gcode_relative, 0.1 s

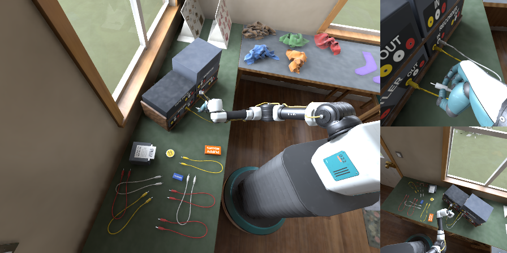R 430 -570 81, 54 -9 -84, -60 -74 -31, 1, tips 18 34 106, 18 56 108, 7 45 63, -10 43 56, -22 42 51. Base. Camera 658 53 1054, -13 -46 -88, -98 20 3

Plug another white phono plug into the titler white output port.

G91 G1 X4.9 Y-5.5 Z-7.7 A1.2 B-0.4 C-2.3 S0.2
M100 (thumb) 0.1 1.0 -0.6
